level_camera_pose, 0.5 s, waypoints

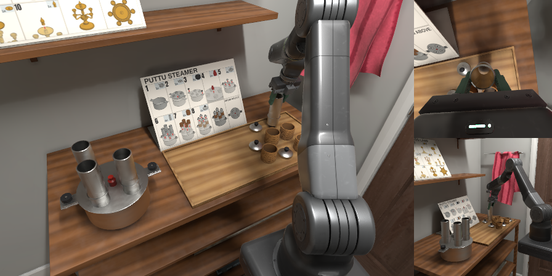R 294 559 940, -10 96 28, 94 0 33, 49. Base. Camera 703, 0 63 78, 100 1 0
R573640485490596528594500533049 B500500500

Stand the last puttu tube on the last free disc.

R553625472490596528594500533036
